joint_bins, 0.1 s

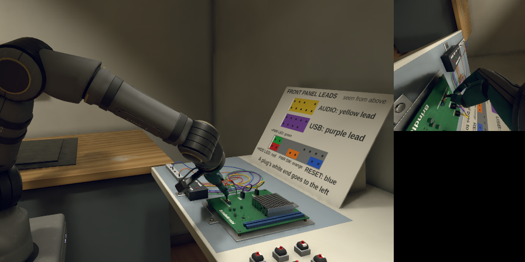R joints 49 27 34 100 49 48 -144, 547 -34 824, 54 3 -84, 11 99 10, 0, tips 12 31 105, 14 45 105, 5 37 57. Torso joints 372. Base. Camera 256 -660 1108, 33 92 -20, 94 -34 -2

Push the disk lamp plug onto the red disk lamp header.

128 128 128 129 129 127 127 0 128 128 128 128 128 128 128 128 128 128 128 128 128
